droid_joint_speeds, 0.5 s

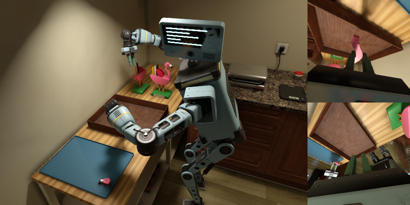R joints 134 31 -89 62 -57 107 75, 556 -203 362, -23 31 -92, -60 -79 -12, 17. L joints 103 58 -76 103 107 -65 -44, 521 201 184, 12 -60 -79, 99 12 6, 21. Torso joints 426. Base. Camera 45 1178 1010, 21 -80 -56, -97 -23 -3

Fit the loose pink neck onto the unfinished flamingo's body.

[-0.21, -0.34, 0.21, -0.03, 0.15, -0.25, -0.65, 0.84, 0.02, -0.26, 0.06, 0.09, -0.04, 0.28, 0.44, 1.00, 0.004, 0.000, 0.000, 0.000]
